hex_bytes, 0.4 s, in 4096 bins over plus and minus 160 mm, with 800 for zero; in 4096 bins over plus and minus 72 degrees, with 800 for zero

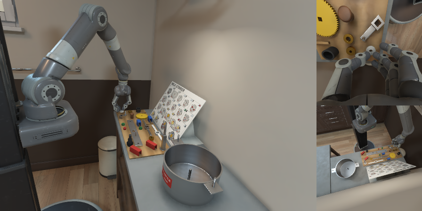R -221 473 1139, -2 100 -1, -94 -2 -33, 6, tips 0 -9 174, 30 36 178, 0 20 179, -30 18 178. Camera 525, 3 36 93, 100 -9 0

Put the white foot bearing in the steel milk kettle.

9747E35B2800800800FFF800800800800800800800800800800800800
